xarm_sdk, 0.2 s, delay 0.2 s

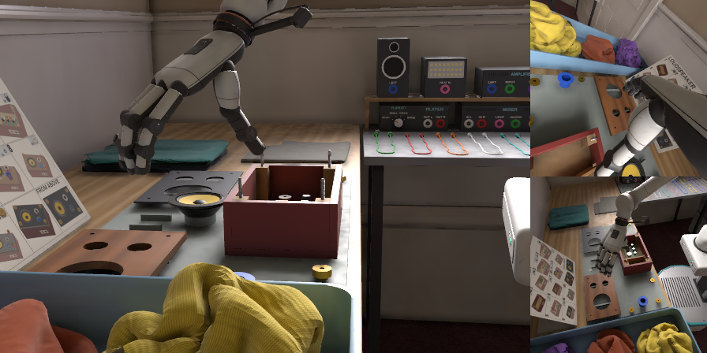R 621 144 155, -1 2 -100, 56 83 1, 136, tips 21 -37 162, 30 168 164, 6 168 165, -18 168 160, -40 165 132. Base. Camera 257 999 347, 29 -93 -23, -96 -29 -2
arm.set_servo_cartesian([621.1, 144.1, 155.3, 179.3, -1.2, 146.0])
arm.set_gripper_position(850)
arm.move_thumb(21.4, -37.4, 162.3)
arm.move_index(29.9, 168.3, 163.6)
arm.move_middle(5.7, 168.3, 165.3)
arm.move_ring(-17.8, 168.4, 160.0)
arm.move_little(-39.6, 164.8, 132.4)
base.move(0.0, 0.0, 0.0)

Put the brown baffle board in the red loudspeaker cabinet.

arm.set_servo_cartesian([662.0, 187.8, 150.3, 179.4, -0.4, 127.9])
arm.move_thumb(21.3, -36.4, 162.2)
arm.move_index(30.0, 167.6, 163.9)
arm.move_middle(5.7, 167.9, 165.6)
arm.move_ring(-17.8, 168.0, 160.3)
arm.move_little(-39.6, 165.0, 132.4)
base.move(-0.1, -0.3, 0.0)
